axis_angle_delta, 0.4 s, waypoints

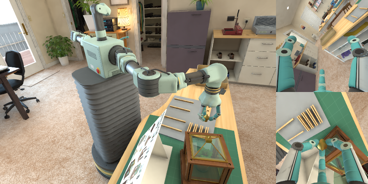R 178 -696 210, 0 0 -100, -61 -79 -1, 22, tips 0 -18 146, 17 10 146, -16 9 146. L 420 326 334, 57 -81 -13, -79 -50 -36, 142, tips 0 82 147, 71 -41 147, -71 -41 147. Base. Camera -419 -973 740, 49 69 -52, 79 -61 -7

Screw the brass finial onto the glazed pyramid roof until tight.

right position: -8.4 -5.8 6.3; rotation: -0.06 0.03 -1.00 4.1; gripper: 0.7; thumb: 0.0 0.8 -0.3; index: -0.9 -0.5 -0.4; middle: 1.0 -0.6 -0.5
left position: 0.0 0.0 0.0; rotation: 0.13 -0.99 0.11 0.1
base: -0.1 0.0 0.0
